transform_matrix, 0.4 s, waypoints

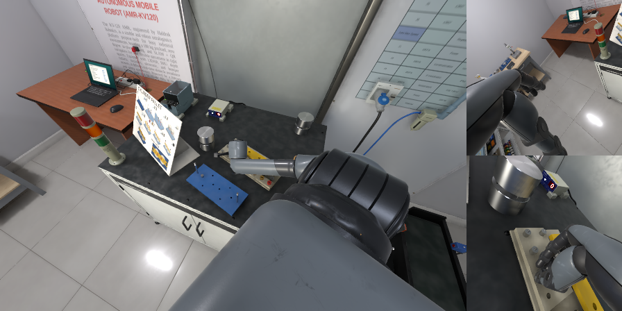R 490 -471 36, 2 -2 -100, 70 -72 2, 5, tips 17 34 124, 24 54 125, 6 57 124, -13 40 65. L 429 392 634, 0 0 -100, -100 0 0, 96, tips 17 13 122, 29 -106 123, 6 -107 125, -18 -107 121. Base. Head -47 51. Camera 102 -55 755, 43 -46 -78, -73 -68 0
right matrix: 0.718 0.696 0.018 0.490 0.696 -0.718 -0.016 -0.471 0.002 0.024 -1.000 0.036; gripper: 0.005; thumb: 0.017 0.034 0.124; index: 0.024 0.054 0.125; middle: 0.006 0.057 0.124; ring: -0.013 0.040 0.065
left matrix: 0.000 -1.000 0.000 0.429 -1.000 0.000 0.000 0.392 0.000 0.000 -1.000 0.634; gripper: 0.096; thumb: 0.017 0.013 0.122; index: 0.029 -0.106 0.123; middle: 0.006 -0.107 0.125; ring: -0.018 -0.107 0.121
base: 0.000 0.000 0.000
head: -0.820 0.891

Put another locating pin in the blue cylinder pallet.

right matrix: 0.718 0.696 0.018 0.491 0.696 -0.718 -0.017 -0.471 0.001 0.025 -1.000 0.044; gripper: 0.000; thumb: 0.018 0.045 0.121; index: 0.023 0.049 0.123; middle: 0.006 0.054 0.122; ring: -0.013 0.040 0.061
head: -0.821 0.889
